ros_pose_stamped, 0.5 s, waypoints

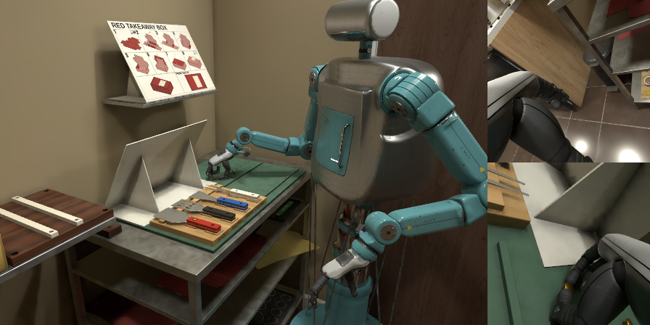R 436 -383 871, 8 -1 -100, 99 -8 8, 2, tips 18 34 106, 18 57 108, 7 43 65. L 270 330 804, 0 0 -100, -100 0 0, 96, tips 15 12 123, 21 -106 124, 4 -106 125. Base. Camera 699 999 1432, -25 -91 -32, -96 26 0
right_pose: {position: {x: 0.4363, y: -0.3833, z: 0.8707}, orientation: {x: 0.734, y: 0.678, z: 0.026, w: 0.029}}
right_gripper: {position: 0.0018}
right_thumb: {thumb_x: 0.0178, thumb_y: 0.0335, thumb_z: 0.1064}
right_index: {index_x: 0.0184, index_y: 0.0572, index_z: 0.1082}
right_middle: {middle_x: 0.0066, middle_y: 0.0434, middle_z: 0.0648}
left_pose: {position: {x: 0.2697, y: 0.3301, z: 0.8044}, orientation: {x: 0.707, y: -0.707, z: 0.000, w: 0.000}}
left_gripper: {position: 0.0960}
left_thumb: {thumb_x: 0.0152, thumb_y: 0.0120, thumb_z: 0.1231}
left_index: {index_x: 0.0212, index_y: -0.1056, index_z: 0.1242}
left_middle: {middle_x: 0.0041, middle_y: -0.1062, middle_z: 0.1253}
base: {forward: 0.0000, left: 0.0000, turn_left: 0.000}

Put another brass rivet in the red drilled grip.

right_pose: {position: {x: 0.4308, y: -0.3291, z: 0.9427}, orientation: {x: 0.736, y: 0.675, z: 0.018, w: 0.035}}
right_gripper: {position: 0.0000}
right_thumb: {thumb_x: 0.0183, thumb_y: 0.0358, thumb_z: 0.1052}
right_index: {index_x: 0.0190, index_y: 0.0536, index_z: 0.1066}
right_middle: {middle_x: 0.0066, middle_y: 0.0434, middle_z: 0.0647}
base: {forward: 0.0000, left: 0.0001, turn_left: 0.000}
